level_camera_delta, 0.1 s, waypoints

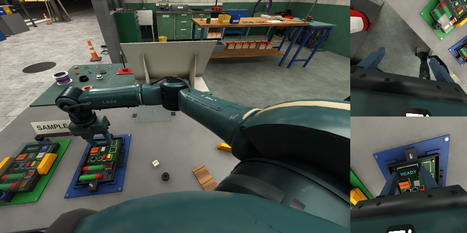R -297 437 306, 1 100 0, 99 -1 11, 55. L -568 240 -16, 0 100 0, 80 0 60, 110. Base. Head -37 44. Camera 478, 0 69 72, 100 0 0

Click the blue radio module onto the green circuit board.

R500500500500500500495 L500500500 B500500500 E503499
